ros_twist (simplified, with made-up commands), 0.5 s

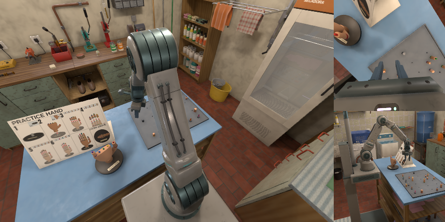R 532 -8 184, 9 13 -99, 83 -56 0, 34. Base. Camera -8 109 776, 58 -35 -74, -51 -86 0

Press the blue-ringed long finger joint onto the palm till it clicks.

twist: {linear: {x: 0.109, y: -0.271, z: -0.064}, angular: {x: 0.07, y: -0.09, z: -0.69}}
gripper: {position: 0.034}
cmd_vel: {linear: {x: 0.000, y: 0.000}, angular: {z: 0.000}}
